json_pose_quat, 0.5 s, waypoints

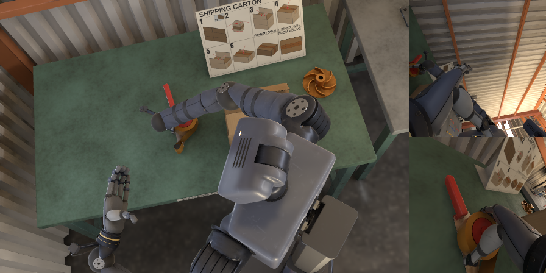R 576 -218 34, 0 0 -100, 0 -100 0, 96, tips 15 -18 120, 21 110 122, 4 106 125, -12 105 122, -28 103 103. L 385 174 533, -42 -72 54, -79 59 16, 96, tips 15 36 106, 21 -130 107, 4 -131 109, -13 -131 105, -31 -125 84. Base. Camera -77 254 1674, 30 -25 -92, -84 -53 -12
{"right": {"position": [0.576, -0.218, 0.034], "rotation": [0.001, -1.000, -0.002, -0.001], "gripper": 0.096, "thumb": [0.015, -0.018, 0.120], "index": [0.021, 0.110, 0.122], "middle": [0.004, 0.106, 0.125], "ring": [-0.012, 0.105, 0.122], "little": [-0.028, 0.103, 0.103]}, "left": {"position": [0.385, 0.174, 0.533], "rotation": [0.801, 0.275, -0.390, 0.362], "gripper": 0.096, "thumb": [0.015, 0.036, 0.106], "index": [0.021, -0.130, 0.107], "middle": [0.004, -0.131, 0.109], "ring": [-0.013, -0.131, 0.105], "little": [-0.031, -0.125, 0.084]}, "base": [0.000, 0.000, 0.000]}

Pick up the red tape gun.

{"right": {"position": [0.576, -0.217, 0.034], "gripper": 0.085, "thumb": [0.015, 0.020, 0.124], "index": [0.020, 0.088, 0.127], "middle": [0.004, 0.091, 0.126], "ring": [-0.012, 0.095, 0.123], "little": [-0.028, 0.101, 0.104]}, "left": {"index": [0.021, -0.129, 0.107], "little": [-0.031, -0.125, 0.083]}}
